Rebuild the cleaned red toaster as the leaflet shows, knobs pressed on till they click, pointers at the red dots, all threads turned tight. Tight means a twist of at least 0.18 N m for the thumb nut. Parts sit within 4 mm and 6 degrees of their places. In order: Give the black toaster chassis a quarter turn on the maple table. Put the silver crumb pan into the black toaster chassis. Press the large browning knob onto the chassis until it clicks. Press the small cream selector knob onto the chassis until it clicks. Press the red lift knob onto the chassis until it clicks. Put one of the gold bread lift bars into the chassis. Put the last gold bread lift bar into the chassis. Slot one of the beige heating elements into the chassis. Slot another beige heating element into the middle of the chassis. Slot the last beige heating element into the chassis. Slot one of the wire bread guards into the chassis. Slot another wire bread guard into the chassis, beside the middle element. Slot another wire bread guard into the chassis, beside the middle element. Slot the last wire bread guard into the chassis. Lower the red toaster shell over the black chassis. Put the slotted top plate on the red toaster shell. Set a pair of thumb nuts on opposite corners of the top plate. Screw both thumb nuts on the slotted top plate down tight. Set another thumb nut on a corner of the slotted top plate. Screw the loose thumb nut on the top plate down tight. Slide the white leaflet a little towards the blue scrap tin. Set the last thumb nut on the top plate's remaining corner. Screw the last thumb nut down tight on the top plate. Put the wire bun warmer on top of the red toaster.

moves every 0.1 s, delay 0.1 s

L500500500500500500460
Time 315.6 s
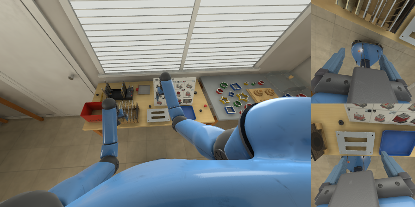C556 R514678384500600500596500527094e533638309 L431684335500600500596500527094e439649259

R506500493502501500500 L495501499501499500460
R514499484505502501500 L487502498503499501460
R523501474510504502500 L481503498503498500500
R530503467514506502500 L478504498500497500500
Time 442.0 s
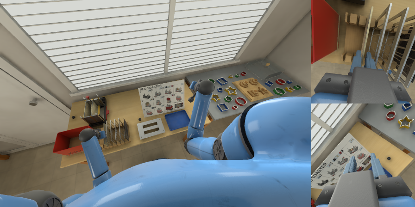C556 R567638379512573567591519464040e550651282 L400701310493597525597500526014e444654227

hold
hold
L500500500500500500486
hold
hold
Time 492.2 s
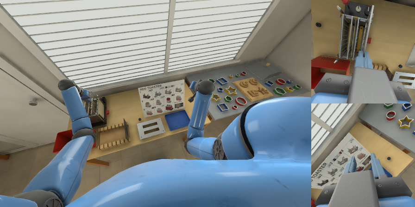C556 R567638379512573567591519464040e550651282 L371665368494597523597499526003e412628286

L501530499
L500532500
L500533500
L500531499
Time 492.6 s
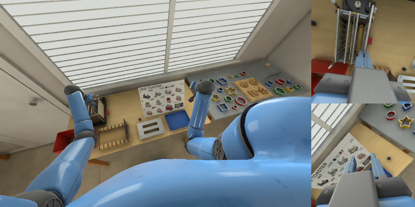C556 R567638379512573567591519464040e550651282 L371677367494597523597499526003e413630284

L501525499
L501519500
L500514500
L500509500
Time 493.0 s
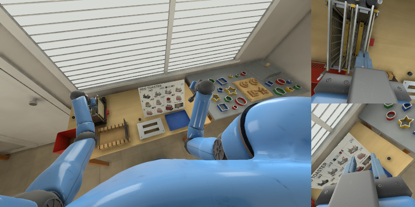C556 R567638379512573567591519464040e550651282 L372688367494597523597499526003e413631283

L500506500
hold
hold
hold
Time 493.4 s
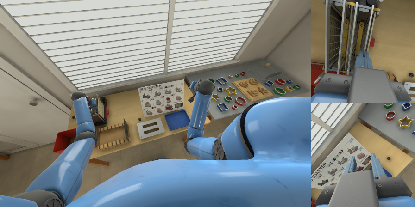C555 R567638379512573568591519464040e549651283 L371689368494597524597500526003e413631284

L500495500
L500485500
L500475501
L500472500
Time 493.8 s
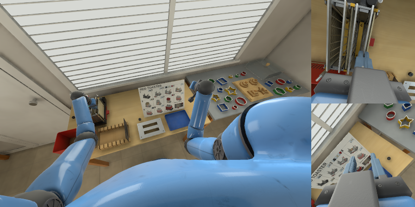C556 R567638379512573567591519464040e550651282 L372685367495597523597499526003e413631283

L501472500
L501473500
L500474500
L500474500500500500500
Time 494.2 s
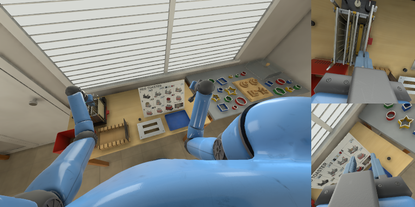C556 R567638379512573567591519464040e550651283 L372673368494597523597500526003e412630285

L500474500
L500474500
L499478500
L499483500
